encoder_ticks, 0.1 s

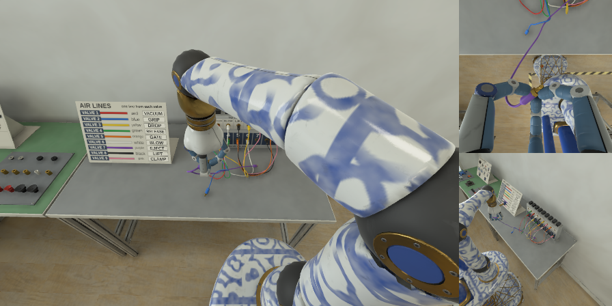R joints -41 -4 -3 104 -1 80 160, 330 209 1198, 1 0 -100, -52 -85 -1, 10, tips 0 -17 133, 8 8 131, -8 6 130. Torso joints 571. Base. Head 0 48. Camera 19 151 1594, 67 0 -74, 0 -100 0
1580,2005,2015,3228,2042,2954,3865,10,0,-17,133,8,8,131,-8,6,130,571,0,0,2048,2048,2593

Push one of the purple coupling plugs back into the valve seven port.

1568,2017,2030,3173,2048,3002,3854,0,0,-10,129,4,2,128,-4,2,127,571,0,0,2048,2048,2593
